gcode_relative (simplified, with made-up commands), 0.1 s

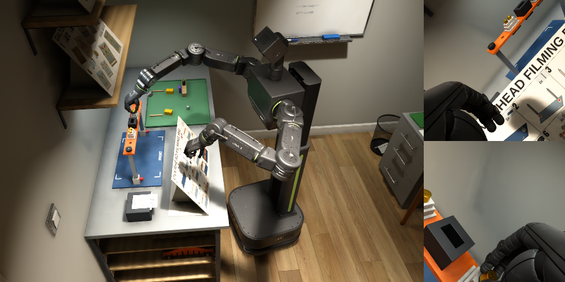R 714 -222 279, 3 1 -100, 100 -1 3, 5, tips 12 29 104, 20 46 105, 5 48 105, -9 36 47, -18 35 43. L 511 218 319, 0 1 -100, -90 43 0, 23, tips 12 -21 105, 20 -57 106, 6 -57 106, -8 -34 55, -18 -33 50. Base. Camera 744 1220 1386, -21 -69 -69, -95 31 -2

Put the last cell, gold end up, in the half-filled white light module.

T1 G91 G1 X0.0 Y0.0 Z0.0 A0.0 B0.0 C0.0 S0.0
T2 G91 G1 X0.0 Y0.0 Z0.0 A0.0 B0.0 C0.0 S23.9
